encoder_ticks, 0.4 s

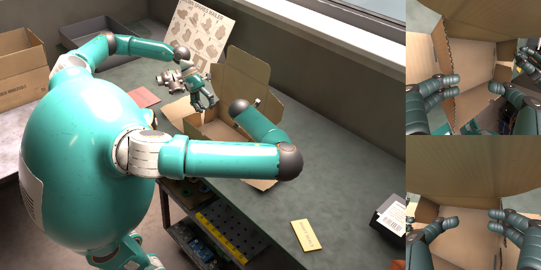R joints 83 63 -75 118 -130 50 -10, 528 -82 105, 54 39 -75, 24 -92 -31, 45, tips 0 -32 130, 12 31 131, -12 30 131. L joints 72 62 -59 104 -77 54 -42, 478 78 99, 6 -64 -77, -2 -77 64, 44, tips 0 32 129, 12 -29 130, -12 -30 130. Torso joints 462. Base. Camera -275 -849 982, 47 60 -64, 79 -62 0
2994,2764,1189,3394,572,2619,1932,45,0,-32,130,12,31,131,-12,30,131,2865,2757,1372,3236,1167,2665,1576,44,0,32,129,12,-29,130,-12,-30,130,462,0,0,2048

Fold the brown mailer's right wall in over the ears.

3002,2840,1191,3414,669,2595,1865,33,0,-25,130,12,26,131,-12,25,131,2858,2753,1371,3228,1170,2662,1564,55,0,32,130,12,-44,134,-12,-38,133,462,0,0,2048
